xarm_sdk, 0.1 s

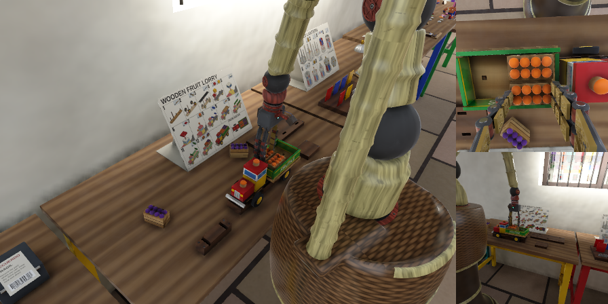R 456 -95 140, 0 0 -100, -28 96 0, 63. Base. Camera -237 570 871, 64 -46 -62, -55 -83 4
arm.set_servo_cartesian([456.0, -95.0, 140.4, 180.0, 0.1, -163.6])
arm.set_gripper_position(406)
base.move(0.0, 0.0, 0.0)

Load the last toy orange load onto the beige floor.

arm.set_servo_cartesian([455.6, -94.4, 140.0, 180.1, 0.1, -163.6])
arm.set_gripper_position(471)
